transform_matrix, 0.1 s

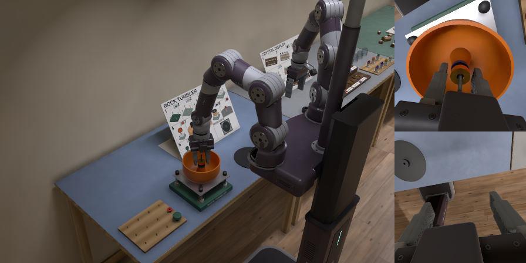R 283 -343 306, -1 0 -100, 0 -100 0, 94. L 356 209 163, -1 0 -100, 58 81 -1, 41. Base. Camera -537 1153 1219, 57 -59 -57, -72 -70 0
right matrix: 1.000 0.001 -0.009 0.283 0.001 -1.000 0.004 -0.343 -0.009 -0.004 -1.000 0.306; gripper: 0.094
left matrix: -0.815 0.580 -0.008 0.356 0.580 0.815 -0.005 0.209 0.004 -0.009 -1.000 0.163; gripper: 0.041
base: 0.000 0.000 0.000

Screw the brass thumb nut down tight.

right matrix: 1.000 0.000 -0.008 0.282 0.000 -1.000 0.004 -0.343 -0.008 -0.004 -1.000 0.306
left matrix: -0.825 0.565 -0.008 0.357 0.565 0.825 -0.004 0.209 0.004 -0.008 -1.000 0.163
